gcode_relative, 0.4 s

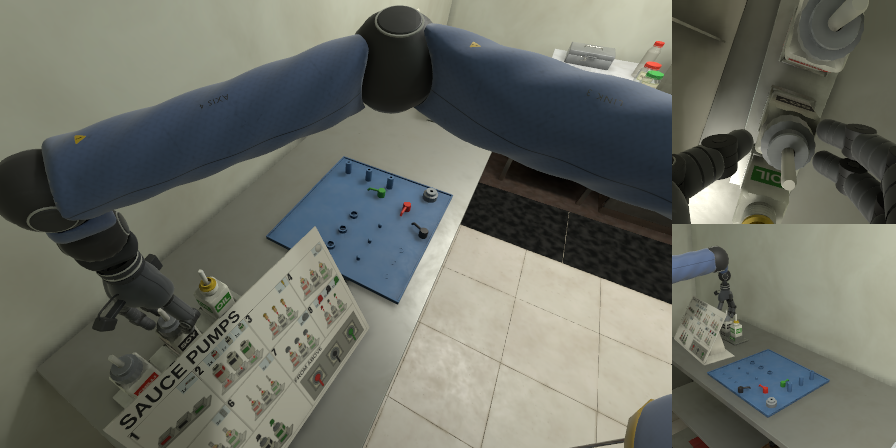R 900 91 140, 0 0 -100, 96 27 0, 53, tips 0 -38 177, 15 37 178, -15 37 178. Base. Camera 479 161 729, 35 -58 -74, -85 -52 1

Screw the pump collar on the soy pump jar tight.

G91 G1 X1.9 Y-2.0 Z-1.1 A0.1 B0.2 C43.1 S53.2
